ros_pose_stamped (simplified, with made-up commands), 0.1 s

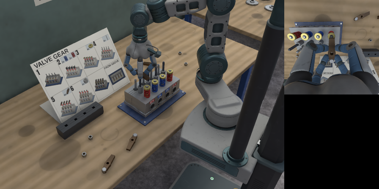R 428 58 216, 0 0 -100, 81 59 0, 29, tips 0 -24 157, 25 0 157, 0 24 157, -23 0 157. Base. Camera -172 883 996, 43 -61 -67, -82 -58 -1
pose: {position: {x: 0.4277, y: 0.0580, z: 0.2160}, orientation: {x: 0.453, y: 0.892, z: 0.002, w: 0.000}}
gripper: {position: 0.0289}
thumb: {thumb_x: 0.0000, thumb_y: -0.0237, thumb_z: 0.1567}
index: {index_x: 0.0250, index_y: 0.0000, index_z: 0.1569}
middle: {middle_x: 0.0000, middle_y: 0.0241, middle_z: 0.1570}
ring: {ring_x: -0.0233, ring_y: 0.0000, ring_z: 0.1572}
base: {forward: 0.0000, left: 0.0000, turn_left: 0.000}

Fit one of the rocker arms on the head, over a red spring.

pose: {position: {x: 0.4281, y: 0.0579, z: 0.2113}, orientation: {x: 0.448, y: 0.894, z: -0.001, w: 0.000}}
gripper: {position: 0.0140}
thumb: {thumb_x: 0.0000, thumb_y: -0.0191, thumb_z: 0.1547}
index: {index_x: 0.0170, index_y: 0.0000, index_z: 0.1539}
middle: {middle_x: 0.0000, middle_y: 0.0155, middle_z: 0.1532}
ring: {ring_x: -0.0141, ring_y: 0.0000, ring_z: 0.1533}
base: {forward: 0.0001, left: 0.0000, turn_left: 0.000}
